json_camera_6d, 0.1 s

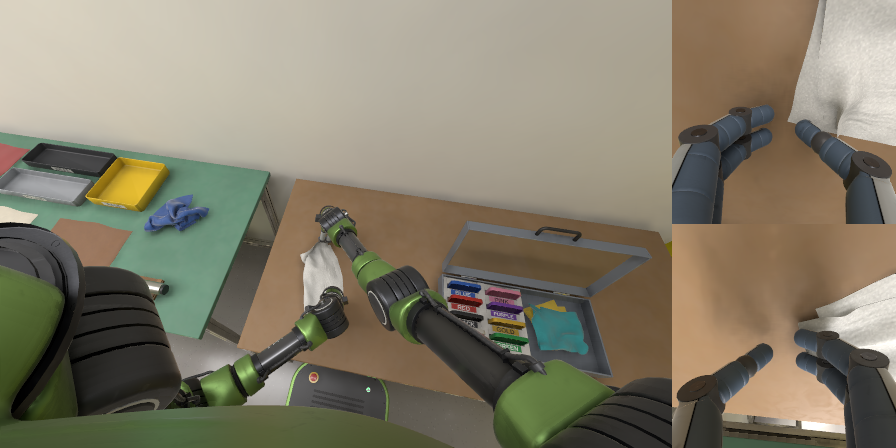R -48 37 1048, -19 46 87, 2 88 -47, 19, tips 0 -18 146, 12 17 147, -12 18 147. L 10 292 890, 14 55 83, -12 -82 56, 19, tips 0 19 145, 12 -17 147, -12 -17 147. Base. Camera 1784, 0 -53 -85
{"right": {"position": [-0.048, 0.037, 1.048], "rotation": [0.981, 0.076, 0.176, 0.016, 0.883, -0.470], "gripper": 0.019, "thumb": [0.000, -0.018, 0.146], "index": [0.012, 0.017, 0.147], "middle": [-0.012, 0.018, 0.147]}, "left": {"position": [0.010, 0.292, 0.890], "rotation": [-0.983, 0.178, 0.054, -0.117, -0.819, 0.562], "gripper": 0.019, "thumb": [0.000, 0.019, 0.145], "index": [0.012, -0.017, 0.147], "middle": [-0.012, -0.017, 0.147]}, "base": [0.000, 0.000, 0.000]}

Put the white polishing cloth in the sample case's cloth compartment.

{"right": {"position": [-0.047, 0.027, 1.035], "rotation": [0.981, 0.077, 0.176, 0.015, 0.883, -0.470], "gripper": 0.019, "thumb": [0.000, -0.018, 0.146], "index": [0.012, 0.018, 0.147], "middle": [-0.012, 0.017, 0.147]}, "left": {"position": [0.011, 0.285, 0.875], "rotation": [-0.984, 0.171, 0.056, -0.109, -0.815, 0.569], "gripper": 0.018, "thumb": [0.000, 0.019, 0.146], "index": [0.012, -0.017, 0.147], "middle": [-0.012, -0.017, 0.147]}, "base": [0.000, 0.000, 0.000]}
